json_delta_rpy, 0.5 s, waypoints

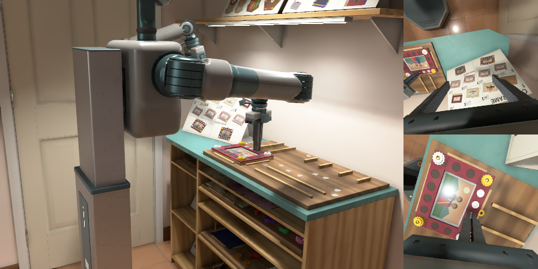R 596 89 48, 0 0 -100, 97 26 0, 3. L 523 465 314, 30 0 -95, 1 100 0, 128. Base. Camera -429 -1198 524, 48 84 -25, 87 -50 2

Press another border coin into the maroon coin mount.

{"right": {"position": {"x": 4.0, "y": -24.5, "z": 22.3}, "rotation": {"roll": -0.2, "pitch": 0.2, "yaw": 0.0}, "grip": 0.05}, "left": {"position": {"x": 2.3, "y": 0.6, "z": -1.0}, "rotation": {"roll": 0.0, "pitch": 0.1, "yaw": 0.0}}, "base": {"forward": 0.1, "left": 0.1, "turn_left": 0.0}}
